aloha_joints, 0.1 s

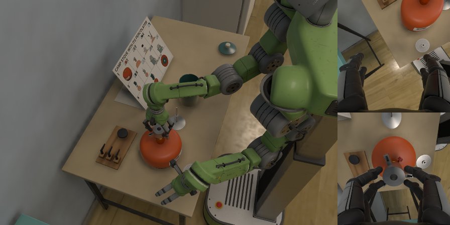R joints -36 11 44 52 52 -137 -81, 483 92 222, 0 0 -100, -98 20 0, 47, tips 18 -32 147, 18 31 146, -18 32 146, -18 -31 146. L joints 45 -39 53 107 78 -144 74, 342 338 253, 33 -14 -93, -59 -80 -9, 126, tips 18 74 147, 18 -74 147, -18 -74 147, -18 74 147. Torso joints 762. Base. Camera 228 751 1382, 17 -54 -83, -97 -26 -3
[0.782, -0.689, 0.921, 1.873, 1.358, -2.508, 1.287, 1.00, 0.018, 0.074, 0.147, 0.018, -0.074, 0.147, -0.018, -0.074, 0.147, -0.018, 0.074, 0.147, -0.622, 0.196, 0.773, 0.901, 0.899, -2.383, -1.421, 0.37, 0.018, -0.032, 0.147, 0.018, 0.031, 0.146, -0.018, 0.032, 0.146, -0.018, -0.031, 0.146, 0.762, 0.000, 0.000, 0.000]

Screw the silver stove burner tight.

[0.782, -0.689, 0.921, 1.873, 1.358, -2.508, 1.287, 1.00, 0.018, 0.074, 0.147, 0.018, -0.074, 0.147, -0.018, -0.074, 0.147, -0.018, 0.074, 0.147, -0.620, 0.201, 0.739, 0.933, 0.901, -2.383, -1.621, 0.31, 0.018, -0.027, 0.146, 0.018, 0.027, 0.146, -0.018, 0.027, 0.146, -0.018, -0.027, 0.146, 0.762, 0.000, 0.000, 0.000]
